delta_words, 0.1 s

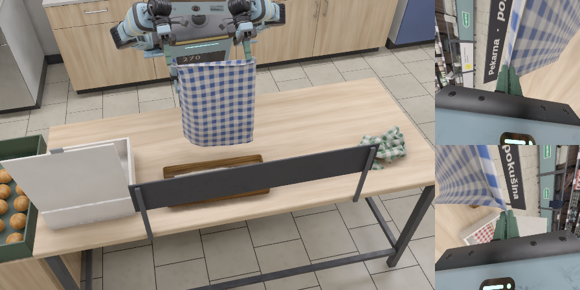R -210 870 1295, 16 68 -72, 13 -74 -66, 2. L 90 902 1354, 14 68 -72, -13 73 67, 2. Base. Camera 1386, -2 71 70, 100 3 0

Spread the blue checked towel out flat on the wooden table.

R right 2 down 2 near 16 tipaway 0 close 2 L right 4 down 2 near 15 tipaway 0 close 2 B500500500
